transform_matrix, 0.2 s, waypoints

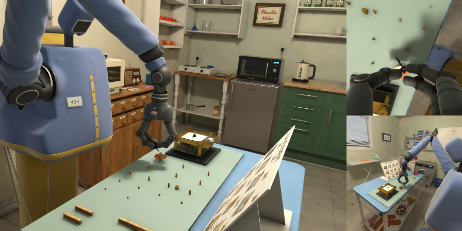R 560 3 79, 0 0 -100, -94 -35 0, 3, tips 0 -16 159, 15 12 161, -15 8 159. Base. Camera 1141 -782 472, -53 81 -26, 82 57 8
matrix: 0.349 -0.937 -0.003 0.560 -0.937 -0.349 0.004 0.003 -0.005 0.001 -1.000 0.079; gripper: 0.003; thumb: 0.000 -0.016 0.159; index: 0.015 0.012 0.161; middle: -0.015 0.008 0.159
base: 0.000 0.000 0.000

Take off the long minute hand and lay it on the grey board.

matrix: 0.126 -0.992 -0.003 0.550 -0.992 -0.126 -0.003 -0.045 0.002 0.003 -1.000 0.056; gripper: 0.000; thumb: 0.000 -0.013 0.157; index: 0.015 0.007 0.158; middle: -0.015 0.007 0.158
